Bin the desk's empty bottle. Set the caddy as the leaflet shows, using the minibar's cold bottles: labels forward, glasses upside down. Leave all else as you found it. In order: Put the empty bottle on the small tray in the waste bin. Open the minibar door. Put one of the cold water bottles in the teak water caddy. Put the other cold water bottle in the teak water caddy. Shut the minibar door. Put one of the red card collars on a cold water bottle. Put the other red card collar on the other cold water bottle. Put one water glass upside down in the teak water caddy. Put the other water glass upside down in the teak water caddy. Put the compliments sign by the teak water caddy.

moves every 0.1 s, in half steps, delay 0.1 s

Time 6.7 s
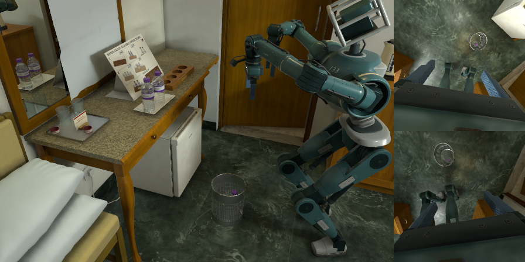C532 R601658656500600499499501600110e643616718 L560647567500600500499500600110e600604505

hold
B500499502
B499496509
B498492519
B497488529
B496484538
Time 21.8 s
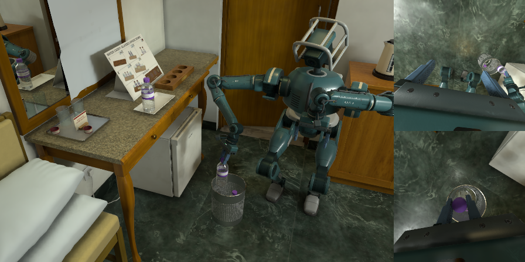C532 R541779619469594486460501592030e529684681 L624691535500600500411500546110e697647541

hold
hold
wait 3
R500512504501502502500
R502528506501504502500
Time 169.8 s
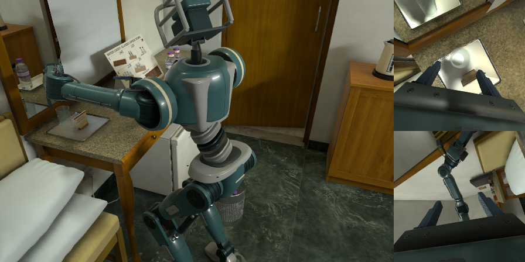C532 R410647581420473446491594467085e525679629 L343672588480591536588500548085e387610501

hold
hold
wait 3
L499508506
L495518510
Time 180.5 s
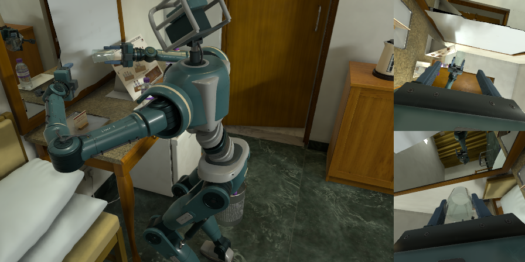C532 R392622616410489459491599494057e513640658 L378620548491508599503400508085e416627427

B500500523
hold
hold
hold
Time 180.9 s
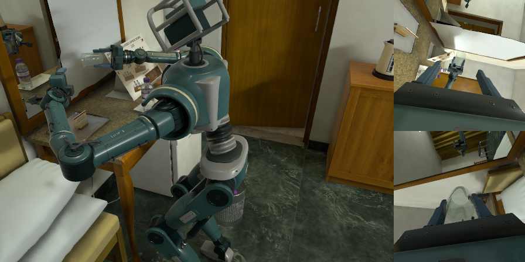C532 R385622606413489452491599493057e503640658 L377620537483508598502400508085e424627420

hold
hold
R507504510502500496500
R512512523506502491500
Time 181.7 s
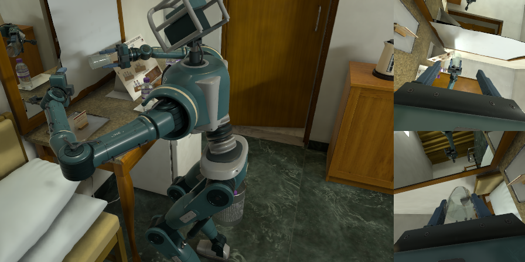C532 R392628617412506454506600502057e511634660 L377620538484508598502400509085e424627420

R561554598524506460500
R563556602524506460500
R563556602523504459500
R563556602523506459500
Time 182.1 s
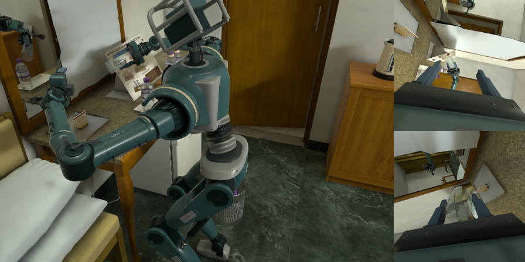C532 R405639638416538461534592518057e524624660 L377620538484508598502400509085e424627420

R563554602524506460500
R563554602524506460500
R565554604524506460500
R567556604523506459500
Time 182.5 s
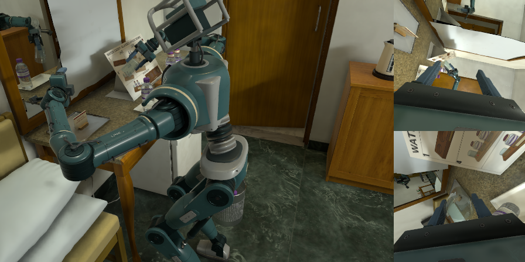C532 R418651660430566473559574531057e529621659 L377620538484508598502400509085e424627420

R566554602523506459500
R566554602523506459500
R567552604526504459500
R569552603526504459500
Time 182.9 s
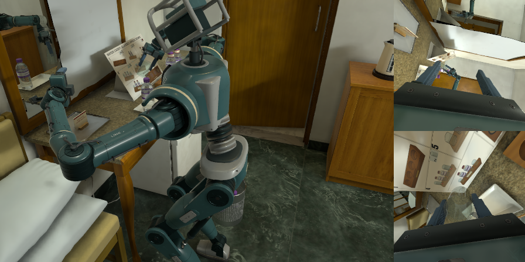C532 R432662681452587489578548539057e528622660 L377620538483508598502400509085e424627420

R569550603524506460500
R565548601524506460500
R560544592523504461500
R551538579520504468500
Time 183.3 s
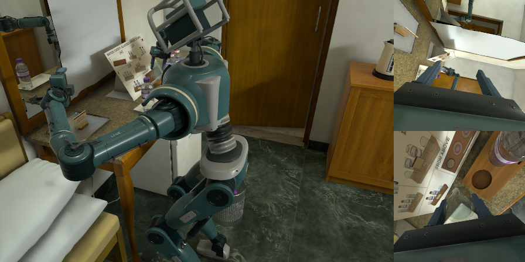C532 R446672703478597506589517542057e523625660 L377620538483508598502400509085e424627420

R536526555514502477500e479504501
R523516535510502486500e485498503
R508506516506500494500e491502501
hold
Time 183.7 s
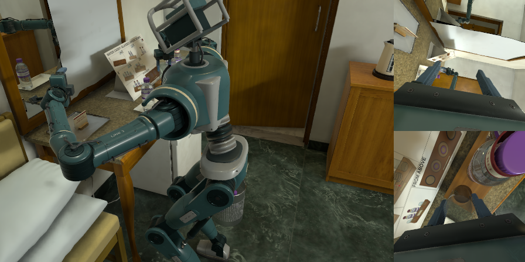C532 R453676714492598516591501540057e518627661 L377620538483508598502400509085e424627420

hold
hold
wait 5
R502504499
R506510498
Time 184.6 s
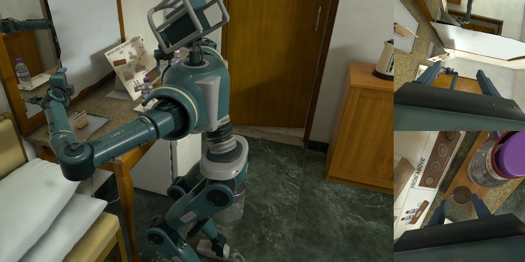C532 R453677714493598516591500541057e517628661 L377620538484508598502400509085e424627420

R508516497498500501500
R506518498
R503518498
R502514499
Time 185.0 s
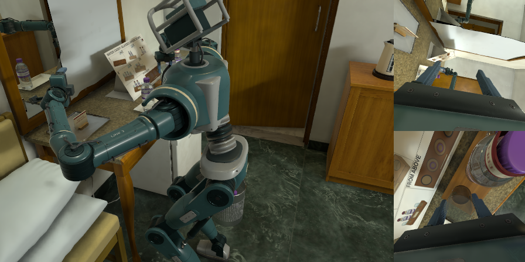C532 R454680713492599515591501541057e519628661 L377620538484508598502400509085e424627420

R500508500
hold
hold
hold
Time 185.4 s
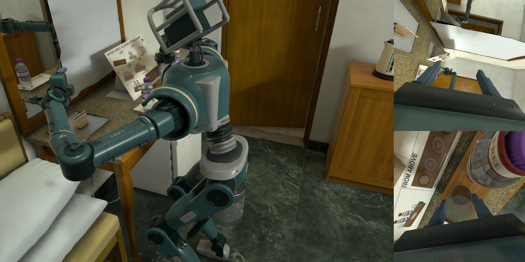C532 R454682713492599515591501541057e519628661 L377620538484508598502400509085e424627420

R500500500
R500504500
R500508500
R500510500
R500512500
R502512499
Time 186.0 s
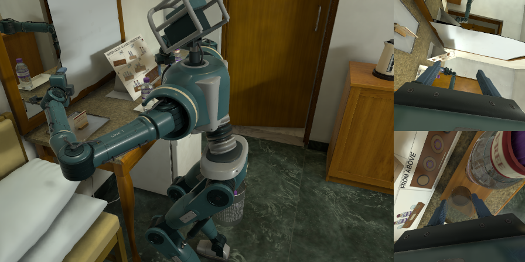C532 R454683713492599515591501541057e519628661 L377620538484508598502400509085e424627420

R502510499
R500510500
R500510500
R500512500
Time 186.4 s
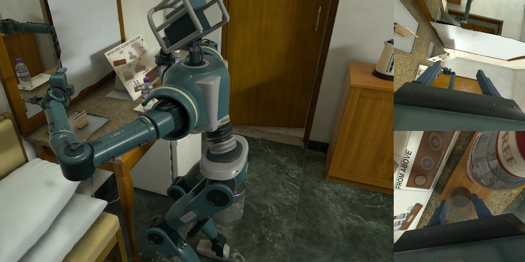C532 R454686713492599515591501541057e519629661 L377620538484508598502400509085e424627420

R500510500
R500510500
R499510498
R500512500
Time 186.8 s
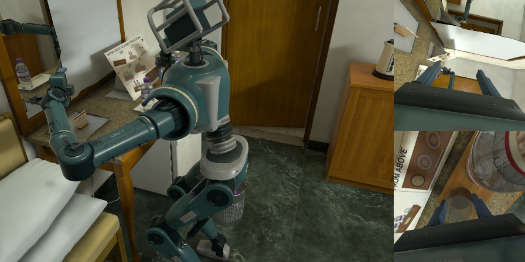C532 R454688713492599515591501541057e518629661 L377620538484508598502400509085e424627420

R500500500
hold
hold
hold
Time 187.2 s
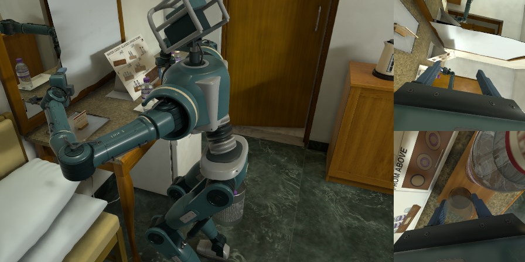C532 R454688713492599515591501541057e519629661 L377620538484508598502400509085e424627420

hold
hold
R500500500498500501513
hold
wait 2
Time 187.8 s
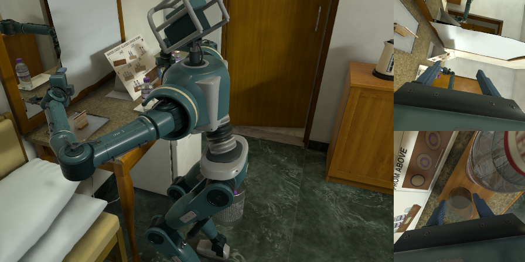C532 R454688713492599514591502541066e519629661 L377620538484508598502400509085e424627420

hold
hold
R500488500
R500472500
R499446498
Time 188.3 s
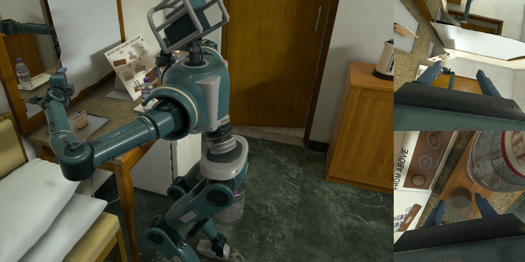C532 R454687713492599514591502541070e519629661 L377620538484508598502400509085e424627420

R496430493502496499538
R476430470505480497500
R455442446508460495500
R436458423511442491500
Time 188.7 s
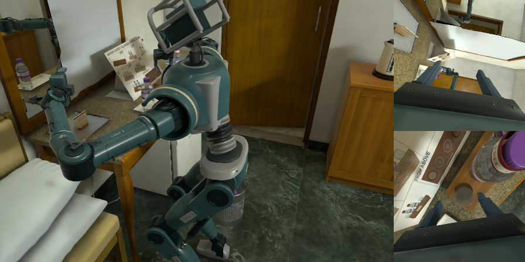C532 R451673709491598516587500550087e519627661 L377620538484508598502400509085e424627420

R428470411512432490500
R424480404515426490500
R425484403517424489500
R428490404517424489500
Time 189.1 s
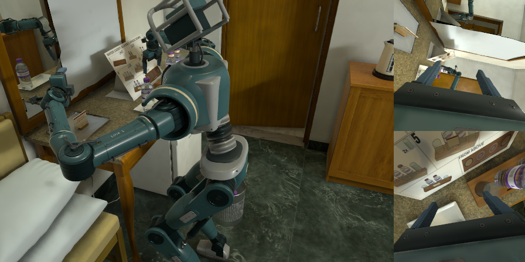C532 R437667691489597521553488584108e515628661 L377620538484508598502400509085e424627420

R428494404518424488500
R430500407520426487500e450510497
R432504406522426486500
R434506409523428488500
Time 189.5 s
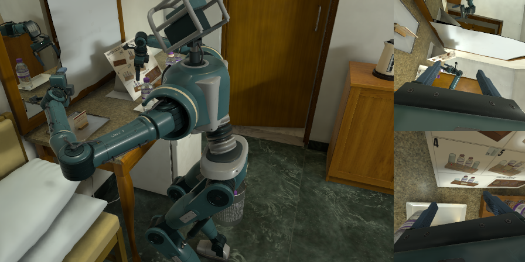C532 R422666671484595528499472596108e505631660 L377620538483508598502400509085e424627420

R436508408523428488500
R437512410523426488500
R440514410525428486500
R440516410526428485500
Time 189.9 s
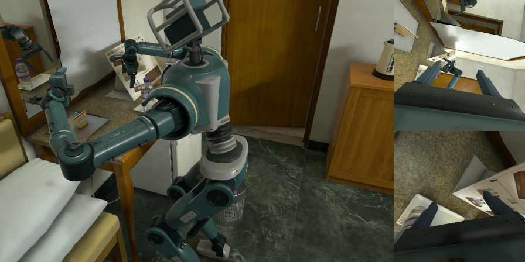C532 R409668652476591533449459576108e493634658 L377620538483508598502400509085e424627420

R440518410526428485500
R444520413526428485500e438504474
R444520413528428484500e438502471
R444520413529430486500e439500468
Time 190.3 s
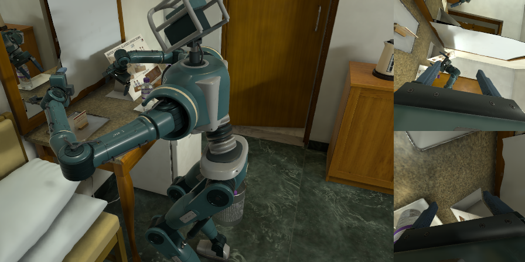C532 R397672633468588536415456531108e480636653 L377620538483508598502400509085e424627420

R444520413529430486500
R446520413531428485500
R447520415531430485500
R446520413532430487500
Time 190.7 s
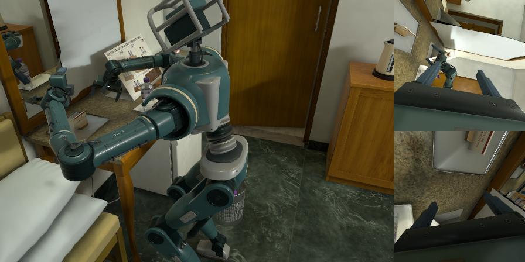C532 R386676615459584535409466476108e467636645 L377620538483508598502400509085e424627420

R446516416530430488500
R447512418530428488500
R451510420531432489500
R454506429528438492500
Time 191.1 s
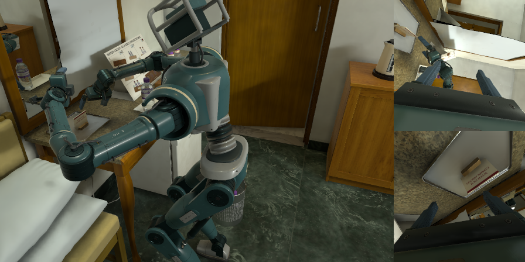C532 R375680598450581530432484428108e456635636 L377620538483508598502400509085e424627420

R463502443523448492500
R473500462516464495500
R484500475509478499500
R492500488504490500500
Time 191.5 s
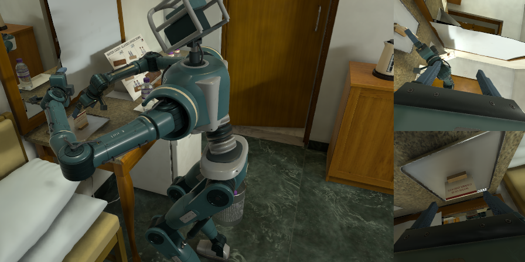C532 R368680587444579525459499409108e450633629 L377620538483508598502400509085e424627420

hold
hold
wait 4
R499510503500498500500
R497522507500496500500
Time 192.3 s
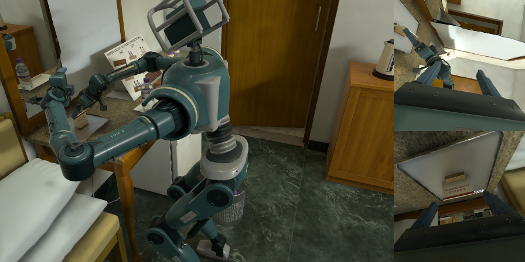C532 R367680586444579524461501408108e449633628 L377620538484508598502400509085e424627420

R492532510498496501500
R486536511498496501500
R482536512
R480534510500498500500
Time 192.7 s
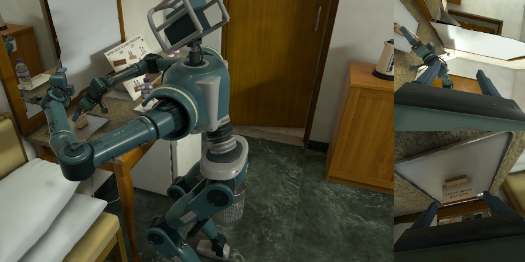C532 R366686588443579522464500407108e450636628 L377620538484508598502400509085e424627420

R483526506
R487520506
R492512503
hold
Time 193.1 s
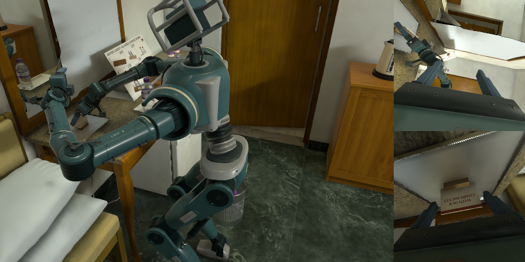C532 R362692589443579521465500406108e449638627 L377620538483508598502400509085e424627420

hold
R500500500501500502474
hold
R500500500500500500500
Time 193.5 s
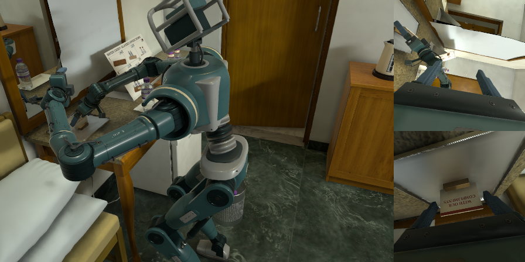C532 R362693589442579522465500407105e449639626 L377620538484508598502400509085e424627420

hold
hold
hold
hold
R500500500500500500490
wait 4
R500488500
